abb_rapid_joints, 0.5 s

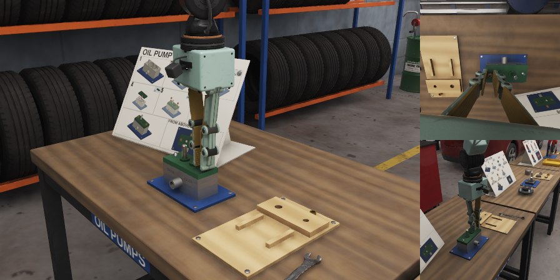R joints -18 45 104 0 31 160, 764 234 101, 0 0 -100, -61 79 0, 18. Torso joints 163. Base. Camera 873 -644 467, -10 93 -34, 99 11 -1
MoveAbsJ [-17.7,44.9,104.1,-0.1,31.1,160.1], vmax, fine, tool0;
g_MoveTo 18.2;
Set_torso [163.0];
Set_base [0.0,0.0,0.0];

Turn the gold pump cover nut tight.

MoveAbsJ [-17.7,44.6,104.1,-0.2,31.3,136.2], vmax, fine, tool0;
Set_base [0.0,-0.1,0.0];
